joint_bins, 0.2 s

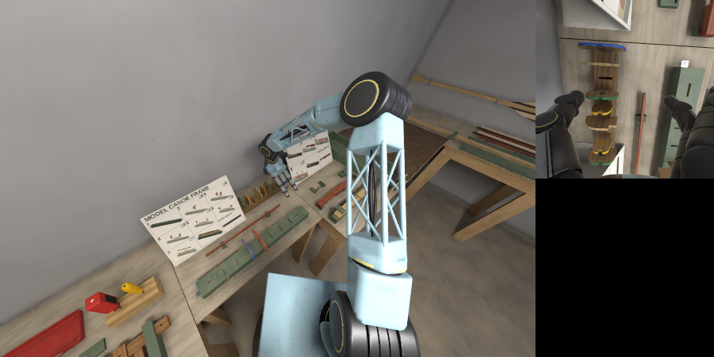R joints 1 47 36 102 -54 47 -160, 706 252 178, 14 -14 -98, -69 -72 1, 130, tips 0 -78 176, 30 125 157, 0 76 178, -30 125 157. Torso joints 653. Base. Camera 18 214 953, 66 9 -74, 13 -99 0

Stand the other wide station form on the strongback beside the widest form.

128 138 124 107 126 134 116 219 128 128 128 128 128 128 128 128 128 128 128 128 128 128 128 128
